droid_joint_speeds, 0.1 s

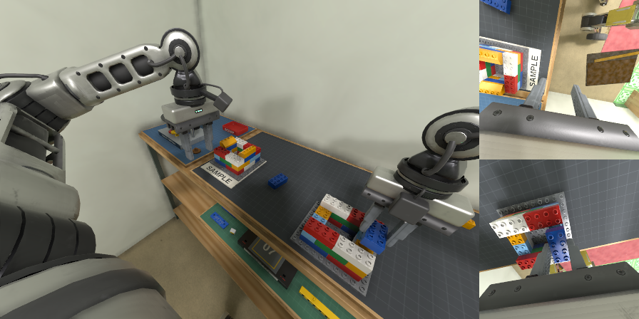R joints 123 24 -124 103 -56 69 73, 402 -87 105, -10 2 -100, -19 -98 0, 30. L joints 112 75 -89 119 -74 106 -55, 344 320 185, 0 0 -100, -98 18 0, 48. Torso joints 317. Base. Camera 113 48 405, 67 44 -59, 55 -84 0

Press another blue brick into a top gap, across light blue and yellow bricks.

[-0.05, -0.02, -0.02, -0.01, -0.04, -0.05, 0.01, 1.00, 0.00, 0.00, 0.00, 0.00, 0.00, 0.00, 0.00, 0.56, 0.000, 0.000, 0.000, 0.00]
